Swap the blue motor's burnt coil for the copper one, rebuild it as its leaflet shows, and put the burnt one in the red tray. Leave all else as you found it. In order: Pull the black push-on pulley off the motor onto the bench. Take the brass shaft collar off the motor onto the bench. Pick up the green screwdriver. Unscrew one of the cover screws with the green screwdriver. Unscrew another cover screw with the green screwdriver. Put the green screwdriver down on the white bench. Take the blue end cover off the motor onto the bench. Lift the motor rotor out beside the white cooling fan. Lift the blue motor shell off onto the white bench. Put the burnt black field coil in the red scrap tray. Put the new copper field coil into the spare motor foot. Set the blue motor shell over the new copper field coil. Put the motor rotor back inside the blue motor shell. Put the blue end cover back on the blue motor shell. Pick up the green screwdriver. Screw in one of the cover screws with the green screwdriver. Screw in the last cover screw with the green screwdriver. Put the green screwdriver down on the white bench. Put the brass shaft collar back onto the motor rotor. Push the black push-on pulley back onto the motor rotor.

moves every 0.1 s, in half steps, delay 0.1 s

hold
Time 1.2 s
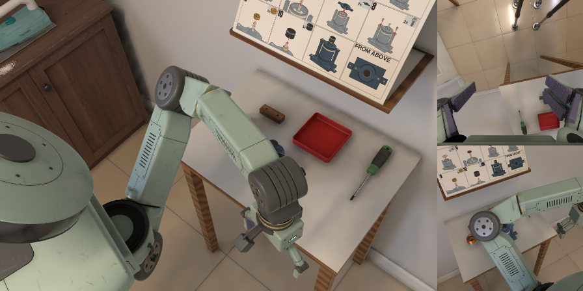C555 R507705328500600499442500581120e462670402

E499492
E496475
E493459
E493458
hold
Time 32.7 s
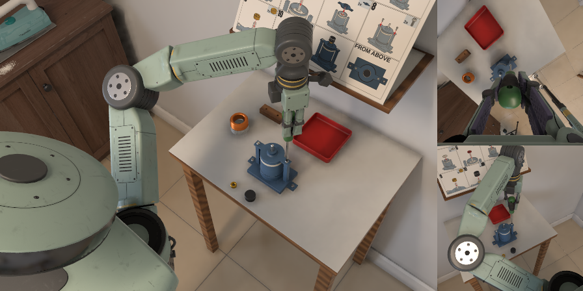C555 R520701402500600501530501404031e434669405

R501502501501378499500e501500501
R501502501501376499500e501496499
R501502501501376499500e504502502
R501502501501376499500e504504502
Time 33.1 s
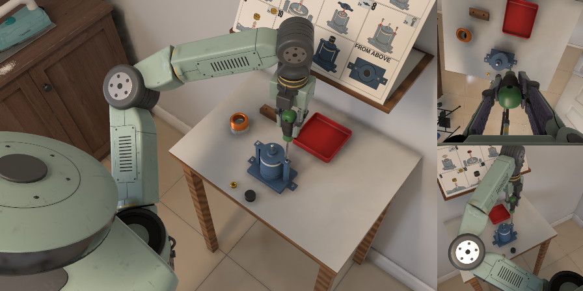C555 R520701402499600501596501473031e435669405

R501502501501376499500e501496499
R500502500503376500500e500496497
R500502500503386500500e497492494
R500502503501426499500
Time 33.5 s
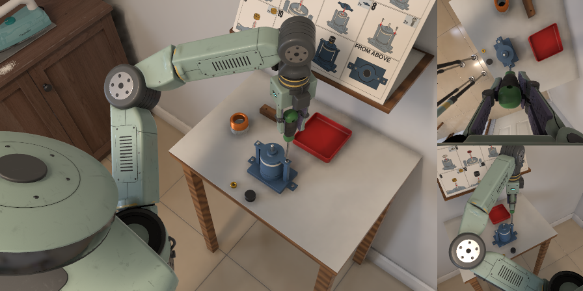C555 R520701402498600500582501557031e435668405

hold
hold
R500502500501500501500
hold
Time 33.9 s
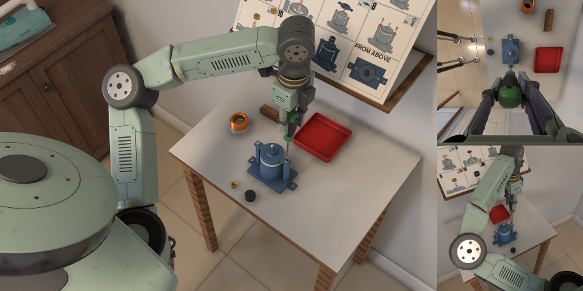C555 R520701402498600499567501574031e435667404

hold
R499496501
R501490501501510501500
R501488501501548501500
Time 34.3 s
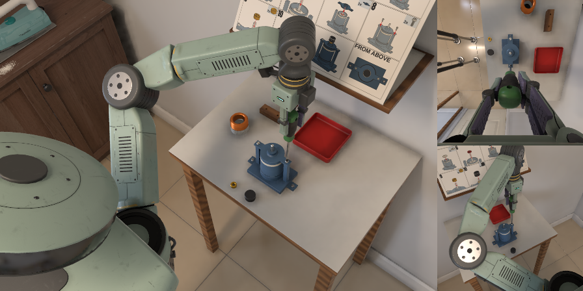C555 R520701402498600499567502574031e435667404

R503494500501592501500
R503500500500616500500e520548528
R501500499500618500500
R499500499500618500500e508528515
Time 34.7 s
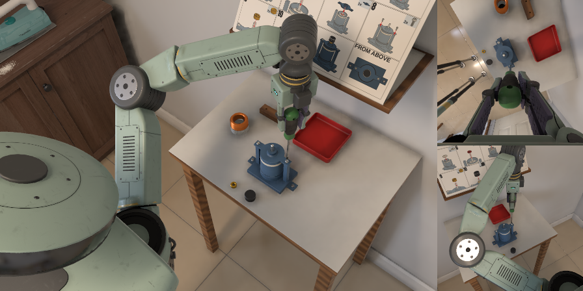C555 R520699402499600501598501518031e439675409

R499500499500616500500e504514507
R500498500500616503500e496502501
R500500500500618503500e493496498
R499500501500620500500e494500500
